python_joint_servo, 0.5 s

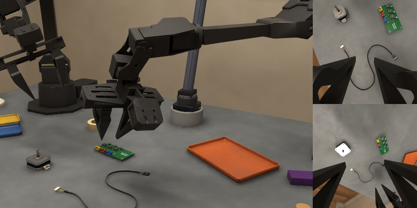R joints 32 8 93 21 73 -29, 378 -189 170, -8 36 -93, -81 52 27, 66. L joints 45 39 55 20 74 96, 425 15 116, -7 -38 -92, -82 54 -16, 32. Camera 942 388 382, -84 -44 -31, -46 89 0
right.servo_j([0.556, 0.133, 1.631, 0.370, 1.267, -0.498])
right.gripper.move(0.066)
left.servo_j([0.781, 0.683, 0.951, 0.344, 1.292, 1.677])
left.gripper.move(0.032)

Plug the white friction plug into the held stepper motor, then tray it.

right.servo_j([0.433, 0.196, 1.809, 0.580, 0.956, -1.245])
left.servo_j([0.765, 0.837, 0.854, 0.439, 1.052, 2.102])
left.gripper.move(0.027)
